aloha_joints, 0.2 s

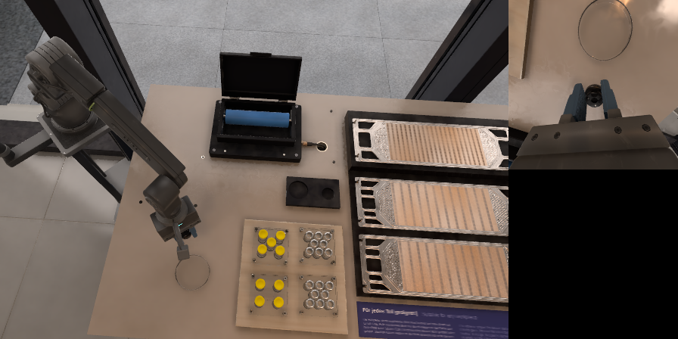R joints -11 36 86 -7 45 -155, 544 37 970, 23 -4 -97, -17 -99 0, 26. Camera 814 15 1787, -32 30 -90, 66 75 1
[-0.184, 0.636, 1.501, -0.114, 0.785, -2.712, 0.28]

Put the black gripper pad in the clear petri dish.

[-0.143, 0.737, 1.333, -0.120, 0.844, -2.712, 0.22]
